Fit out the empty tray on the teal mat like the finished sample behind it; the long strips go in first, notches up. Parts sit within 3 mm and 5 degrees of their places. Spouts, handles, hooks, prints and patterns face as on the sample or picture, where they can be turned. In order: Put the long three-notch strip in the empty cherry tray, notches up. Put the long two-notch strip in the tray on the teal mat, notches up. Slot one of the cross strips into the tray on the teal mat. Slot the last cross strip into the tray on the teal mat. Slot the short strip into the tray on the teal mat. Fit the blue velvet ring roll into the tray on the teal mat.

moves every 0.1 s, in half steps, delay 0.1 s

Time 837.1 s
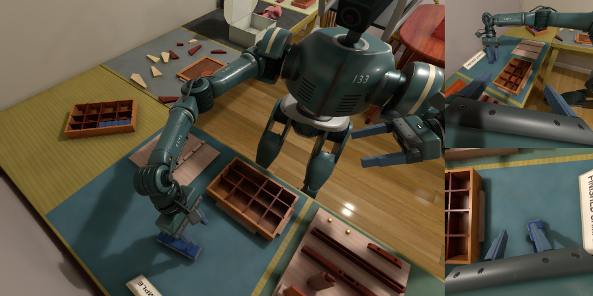C552 R490648296541589480455501411049e482605379 L580599330414550509527529592110e676627318

B509483508
B504492504
hold
hold
hold
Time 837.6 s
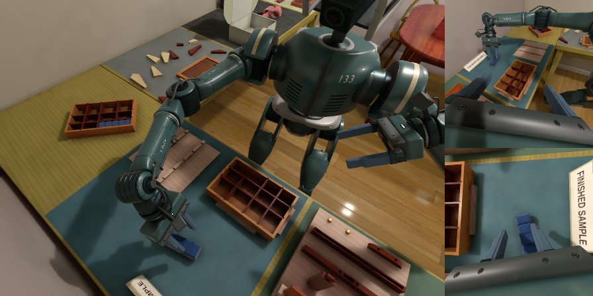C552 R485648294542589481457501410049e478605378 L575599330414550508525529592110e672627319

hold
hold
hold
R489504497500500500493
R477510498
R470518496499498499500
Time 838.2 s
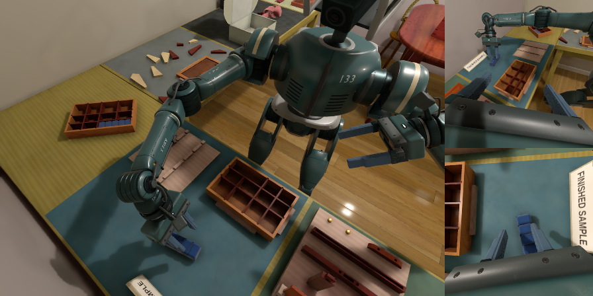C552 R484648293542589481457501410042e479605377 L575599330414550508525529592110e672627319

R470524496
R482524499
R494522500
R499514499
hold
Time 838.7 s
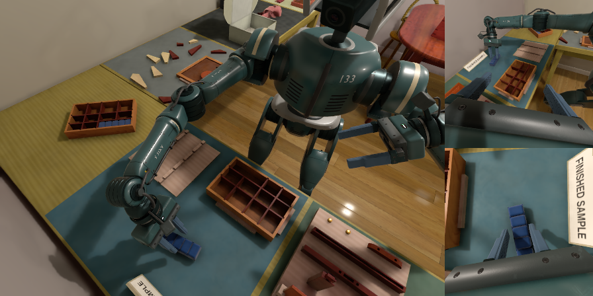C552 R479654293543588481458501409042e481607374 L575599330414550508525529592110e672627319

hold
R500498500500500500483
hold
R500500500
hold
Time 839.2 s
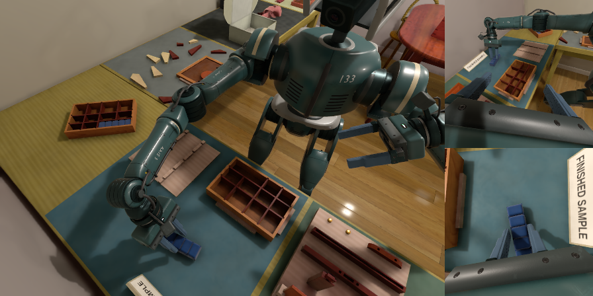C552 R479654293542588481458501409034e482606374 L575599330414550508525529592110e672627319

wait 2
R500488500
R500472500
R503446503
R509432508
R520444522500502500500
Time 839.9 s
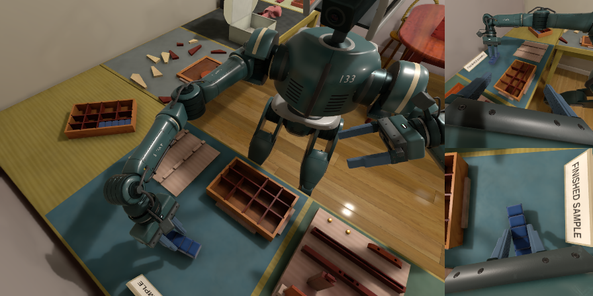C552 R479646293542589481458501409034e480602375 L575599329414550508525529592110e672627319

R535468536500504500500
R542484546501506499500
R555488556500508497500
R568490568500508497500
R571492577500508497500
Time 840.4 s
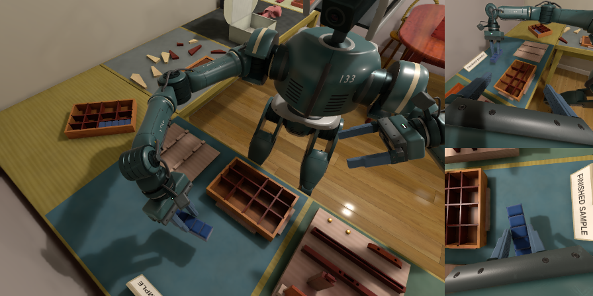C552 R490639305541589478452500412034e466603393 L575599329414550508525529592110e672627319

R572492578501508499500
R575494578501510499500
R574496576500508500500
R574500576500508500500
R574502576501508499500e485492544
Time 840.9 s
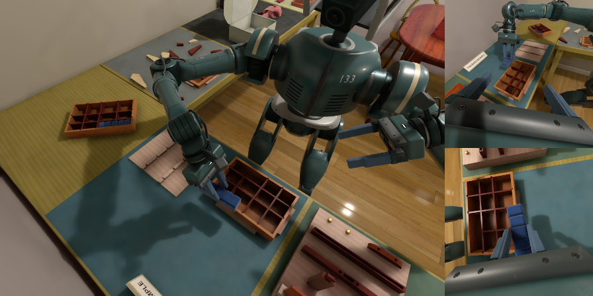C552 R509638326538589475445500416034e459604409 L575599330414550508525529592110e672627319

R572504578501508499500
R569504575501508499500
R558508561501508499500
R545514546
R525520526501502499500
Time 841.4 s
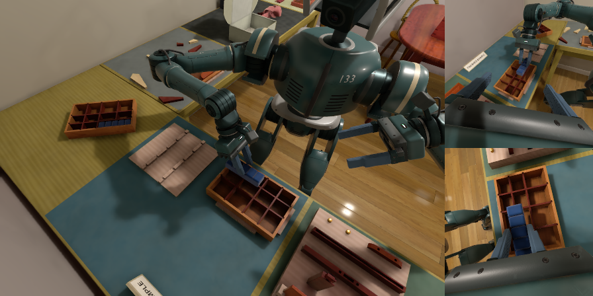C552 R526639344536589472438500421034e457603415 L575599330414550508525529592110e672627319

R510524513
R503518503
hold
hold
hold
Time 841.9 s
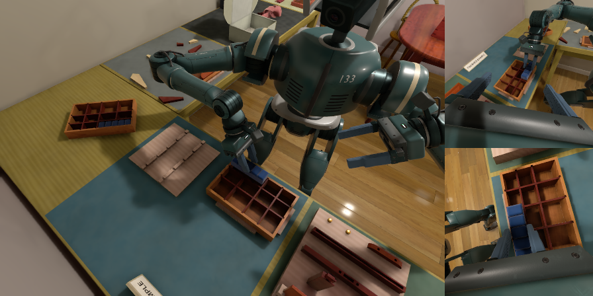C552 R528643347536589473438501422034e457604416 L575599330414550508525529592110e672627319

hold
R499504501
R499508501
R499510501501500501500
R500510500
R500510500
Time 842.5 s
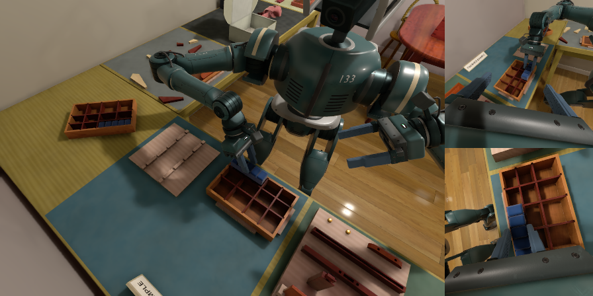C552 R528645347536589473438501422034e457605416 L575599330414550508525529592110e672627319

R500510500
R500510500
R500510500
hold
hold
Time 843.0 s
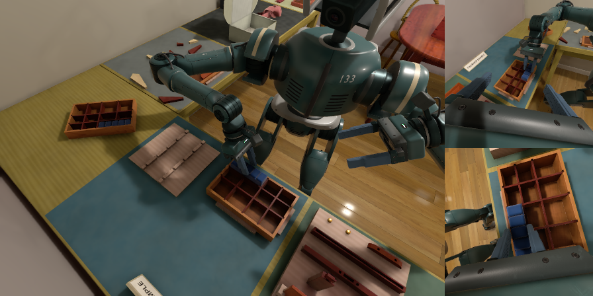C552 R528648347536589473438501422034e457606416 L575599330414550508525529592110e672627319

hold
R500504500
R500508500
R501510501
R501512501
R500512500
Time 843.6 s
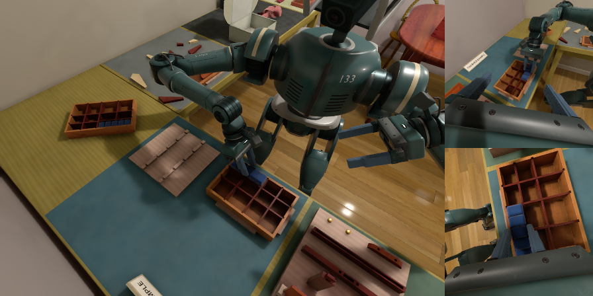C552 R528649347536589473438501422034e457607416 L575599330414550508525529592110e672627319

R500510500500498500500
R500506500
hold
R501502501500500500500
hold
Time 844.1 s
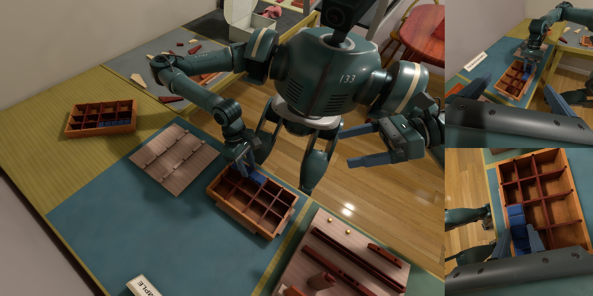C552 R528651347536589473438501421034e457607417 L575599330414550508525529592110e672627319

R501502501500500500510
R500500500500500500508
R500500500
hold
R500498500
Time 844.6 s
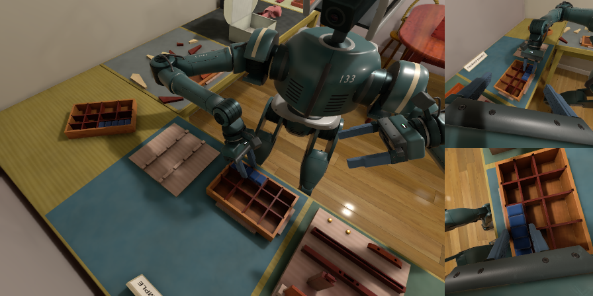C552 R528651347536589472438501422042e457607417 L575599330414550508525529592110e672627319

R500492500
R500484500
R501484499
R503488497500500500467
R503494497
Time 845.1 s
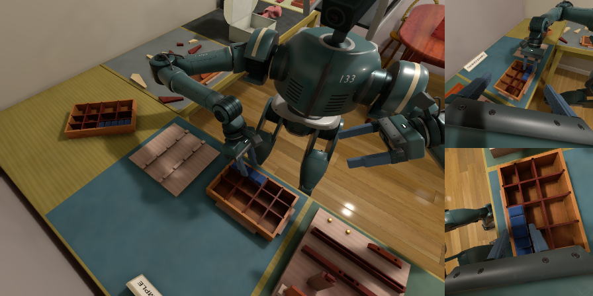C552 R528648347536589472438501421040e457606416 L575599330414550508525529592110e672627319

R503498497
R501508499
R501514499
R500518500
R500518500
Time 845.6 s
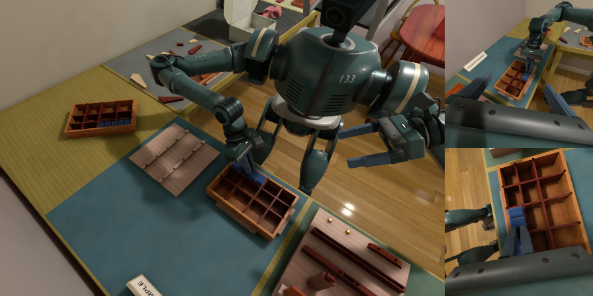C552 R529650346536589473438501421008e458607416 L575599330414550508525529592110e672627319

R500516500e500496500
R500514500e501498499
hold
hold
hold
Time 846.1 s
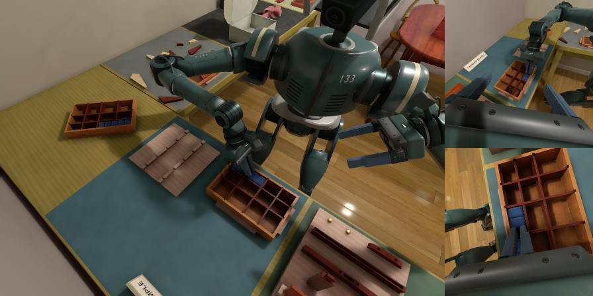C552 R529652346536589472438501422008e458607416 L575599330414550508525529592110e672627319

hold
R500490500
R497474503
R486448509500504500500
R469432515499508499540
R444434529499512499540
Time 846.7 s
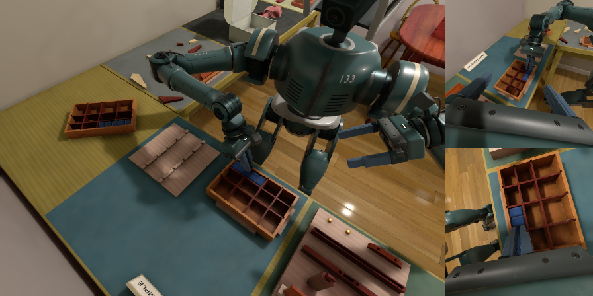C552 R526642348535589471436501423008e457604420 L575599329414550508525529592110e672627319

R423446542497516497540
R415452548497520497540
R413454547497520497540
R419458544496520499535
R426462540497518500500
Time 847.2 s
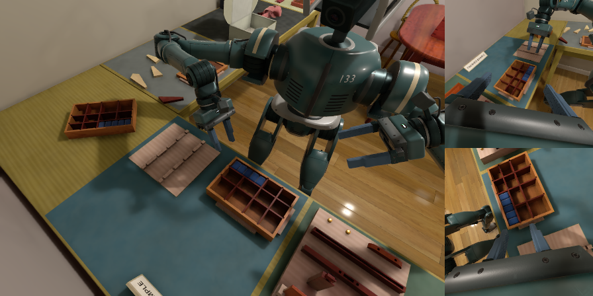C552 R504629360532587462424500436054e457600447 L575599329414550508525529592110e672627319

R445472531499512499500
R465482519499508499500
R485492507500504500500
hold
hold
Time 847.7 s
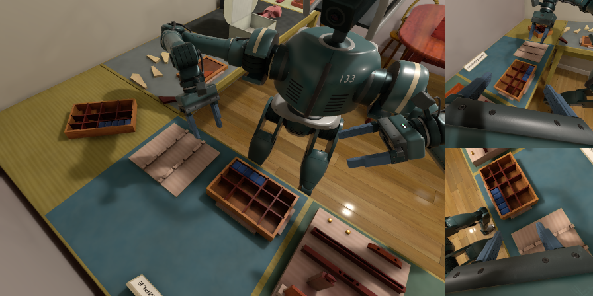C552 R496625365530586459419500441071e460599456 L575599330414550508525529592110e672627319

hold
hold
hold
hold
hold
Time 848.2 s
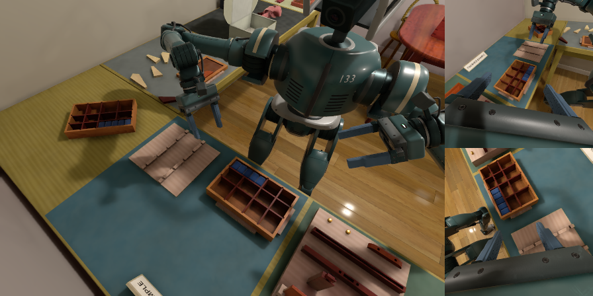C552 R496625365529587459419500441071e460599456 L575599330414550508525529592110e672627319

hold
hold
hold
hold
hold
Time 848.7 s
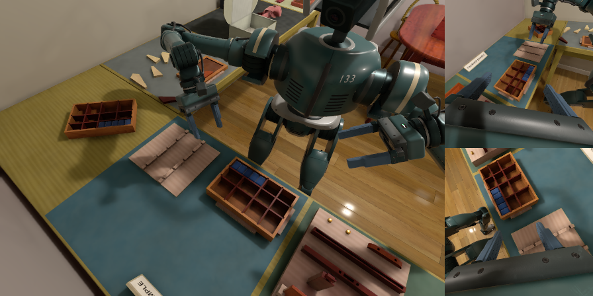C552 R496625365529587459419500441071e460599456 L575599330414550508525529592110e672627319

done
